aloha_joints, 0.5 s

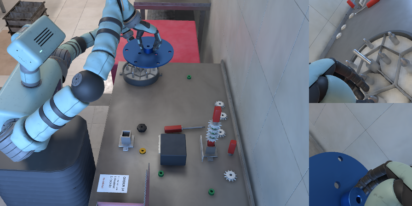R joints 137 23 -60 63 127 -126 107, 480 111 502, 0 0 -100, 99 13 0, 28, tips 13 17 104, 17 58 105, 3 58 105. L joints 1 67 35 64 129 -106 -37, 361 648 84, 1 -2 -100, -81 58 -2, 11, tips 13 -26 104, 18 -52 105, 4 -48 105. Torso joints 188. Base. Camera 543 -784 1089, -3 72 -69, 100 5 0
[0.014, 1.161, 0.611, 1.124, 2.244, -1.850, -0.650, 0.14, 0.013, -0.026, 0.104, 0.018, -0.052, 0.105, 0.004, -0.048, 0.105, 2.392, 0.394, -1.054, 1.097, 2.212, -2.202, 1.873, 0.35, 0.013, 0.017, 0.104, 0.017, 0.058, 0.105, 0.003, 0.058, 0.105, 0.188, 0.000, 0.000, 0.000]

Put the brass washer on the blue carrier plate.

[-0.086, 1.229, 0.667, 1.419, 2.386, -1.899, -0.447, 0.35, 0.013, -0.018, 0.104, 0.018, -0.060, 0.105, 0.004, -0.060, 0.105, 2.397, 0.392, -1.053, 1.087, 2.215, -2.206, 1.870, 0.16, 0.015, 0.043, 0.096, 0.017, 0.040, 0.099, 0.004, 0.048, 0.102, 0.187, 0.000, 0.000, 0.000]
